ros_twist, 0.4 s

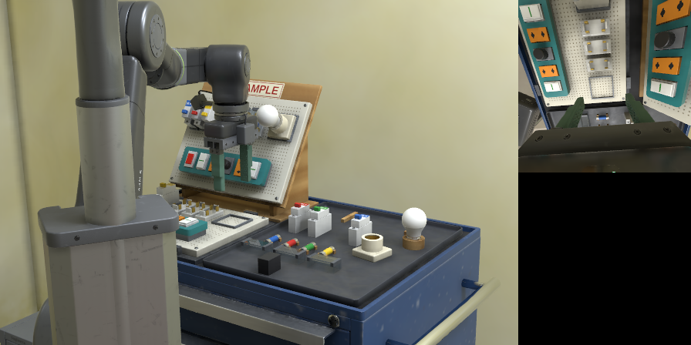R 491 -356 109, 0 1 -100, 54 -84 0, 72. Base. Camera -986 140 547, 90 -34 -26, -36 -93 -2

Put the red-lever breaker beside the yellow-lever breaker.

twist: {linear: {x: -0.117, y: -0.183, z: -0.035}, angular: {x: 0.00, y: 0.00, z: 0.00}}
gripper: {position: 0.072}
cmd_vel: {linear: {x: 0.000, y: 0.000}, angular: {z: 0.000}}
